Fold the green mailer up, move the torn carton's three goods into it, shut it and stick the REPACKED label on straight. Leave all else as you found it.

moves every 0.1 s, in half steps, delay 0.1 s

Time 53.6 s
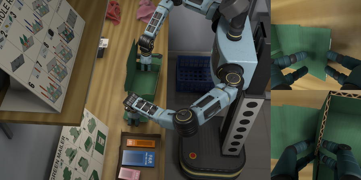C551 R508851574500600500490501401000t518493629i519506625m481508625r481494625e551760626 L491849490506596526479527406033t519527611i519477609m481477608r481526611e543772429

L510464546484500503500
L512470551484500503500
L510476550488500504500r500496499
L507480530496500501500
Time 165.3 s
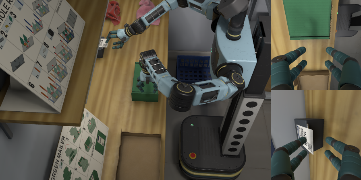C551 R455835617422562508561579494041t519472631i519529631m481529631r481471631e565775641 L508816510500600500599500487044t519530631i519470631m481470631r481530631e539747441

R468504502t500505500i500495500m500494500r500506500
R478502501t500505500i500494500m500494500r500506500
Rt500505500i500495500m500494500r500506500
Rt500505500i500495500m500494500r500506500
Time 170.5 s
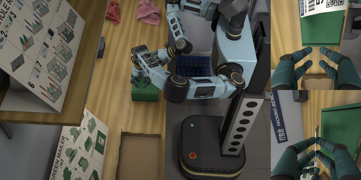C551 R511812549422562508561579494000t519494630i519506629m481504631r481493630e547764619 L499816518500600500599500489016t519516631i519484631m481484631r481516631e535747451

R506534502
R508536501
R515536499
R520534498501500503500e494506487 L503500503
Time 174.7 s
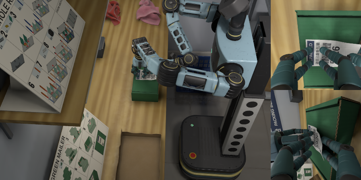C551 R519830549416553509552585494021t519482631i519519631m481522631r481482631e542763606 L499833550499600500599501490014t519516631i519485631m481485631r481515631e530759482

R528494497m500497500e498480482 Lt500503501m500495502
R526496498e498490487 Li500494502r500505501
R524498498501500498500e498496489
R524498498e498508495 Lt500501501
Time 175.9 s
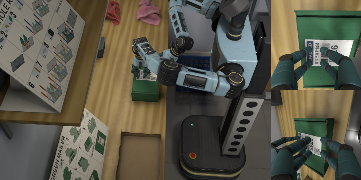C551 R525824558449586508585551492020t519482631i519518631m481518631r481482631e551756624 L500833550499600500599501489019t519517631i519482631m481483632r481519632e530758483

R466470622489500447500 L542470494501498504500i500501500m500499500
R471474627493500464500 L558476491502500507500i500504499m500503498
R470476629496500475500 L567488491501500509500r500499500
R469480631500500483500e572510550 L562502492502500507500i500503499
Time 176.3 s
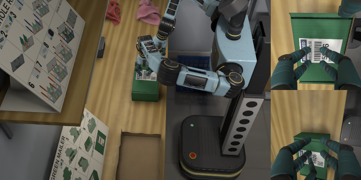C551 R520820577476597502597524489020t519482631i519518631m481518631r481482631e566757642 L506829550497600500599503490019t519516631i519481632m481482632r481517631e530754479

R469482627501500485500e563506539 L553520493500500506500e503486492
R473484614500500487500e548504527 L536534493
R479488592 L521542495i500501500
R488492559502500494500 L510532497
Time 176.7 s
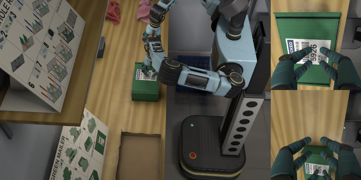C551 R515817597484599501598516489020t519482631i519518631m481518631r481482631e577758649 L513832549493600500599507490017t519516631i519483631m481484631r481517631e530751477

hold
L501504496
L499494497
L499480497t500503501
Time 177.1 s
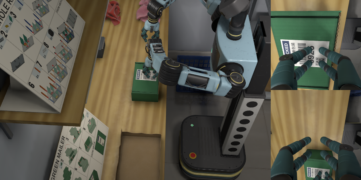C551 R514816603486599501598514489020t519482631i519518631m481518631r481482631e580759650 L514834549494600501599506490014t519514630i519484631m481484631r481514630e530752478

L501468496t500503501r500502501
L503470497
L503480497t500499500
Lt500499500
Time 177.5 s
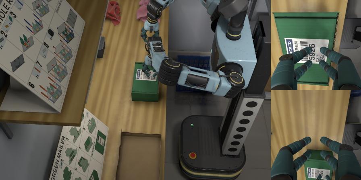C551 R514816603486599502598514489020t519482631i519518631m481518631r481482631e580759650 L514830549493600501599507490017t519517631i519484631m481484631r481516631e531751477

hold
hold
hold
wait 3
R501498496
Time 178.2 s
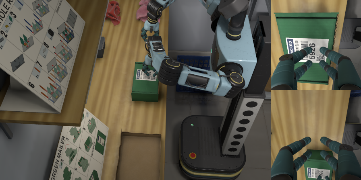C551 R513816602486599502598514489020t519482631i519518631m481518631r481482631e580759650 L514830549493600500599507490016t519516631i519484631m481484631r481516631e531750477

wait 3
Rt500494500i500506500m500506500r500494500 L500478481501500496500t500506500i500494500m500494500r500506500
Rt500482500i500518500m500518500r500482500 L497458459500500494500t500518500i500482500m500482500r500518500
Rt500471500i500529500m500529500r500471500 L493438428499500489500t500529500i500471500m500471500r500528500e507472431
Rt500476500i500525500m500525500r500475500 L492430402499500489500t500526500i500473500m500473500r500527500
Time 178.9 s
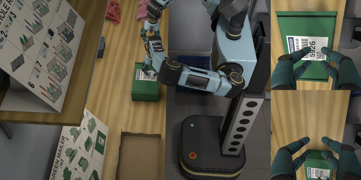C551 R513816603486599502598514489032t519475631i519524631m481524631r481476631e580759650 L514827547495600501599505490028t519523631i519478631m481478631r481522631e531749474

L489436378499500491500
L490446363r500509499
L489458354e539486374
L490464351
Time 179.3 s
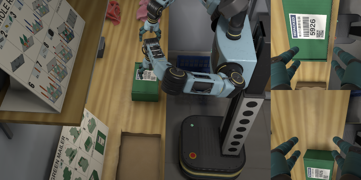C551 R513816602486599502598514489078t519452631i519547632m481547631r481453631e580758650 L512818533499600501599501490078t519547632i519454631m481453631r481547632e534745457

L492466353
L492468359
L493474379
L495480403
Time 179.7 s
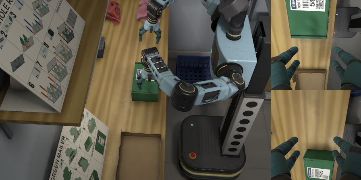C551 R513816602486599502598514489081t519452631i519548631m481548631r481452631e580759650 L510812510499600501599501490080t519548631i519452631m481452631r481549631e542745437

L498488438
hold
hold
L501498496
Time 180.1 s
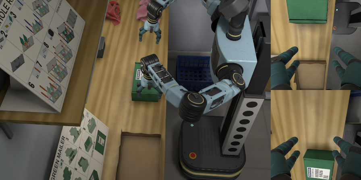C551 R513816602486599502598514489081t519452631i519548631m481548631r481452631e580759650 L509809495500600501599500490080t519548631i519452631m481452631r481549631e548747428

Le501490504
hold
hold
hold
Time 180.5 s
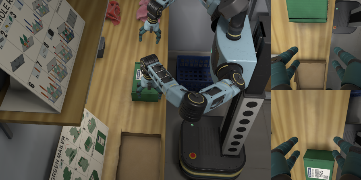C551 R513816602486599502598514489081t519452631i519548631m481548631r481452631e580759650 L509809494500600500599500490080t519548631i519452631m481452631r481549631e548746429

hold
hold
hold
hold
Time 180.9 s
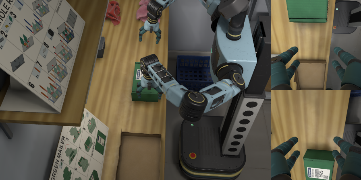C551 R513816602486599502598514489081t519452631i519548631m481549631r481452631e580759650 L509809494500600500599500490080t519548631i519452631m481452631r481549631e548745429

R502498501
hold
hold
hold
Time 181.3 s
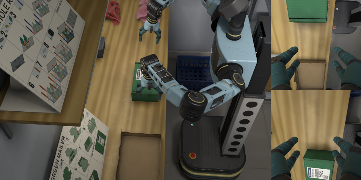C551 R513816602486599502598514489081t519452631i519548631m481549631r481452631e580759650 L509809494500600500599500490080t519548631i519452631m481452631r481549631e548745429

done
